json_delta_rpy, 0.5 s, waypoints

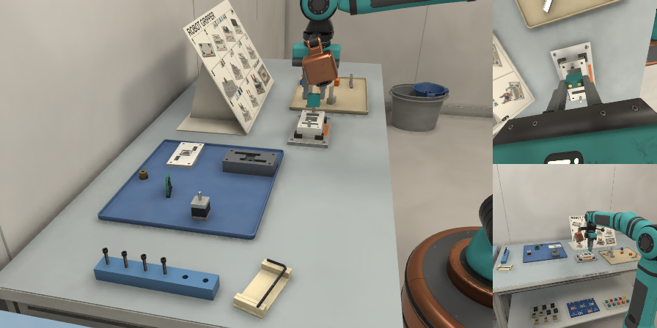R 586 146 96, 0 0 -100, -97 -23 0, 31. Camera 254 1189 495, 39 -78 -48, -90 -44 -2

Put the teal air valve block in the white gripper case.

{"arm": {"position": {"x": 1.0, "y": 0.6, "z": -11.0}, "rotation": {"roll": -0.1, "pitch": 0.0, "yaw": 0.2}, "grip": 0.19}}
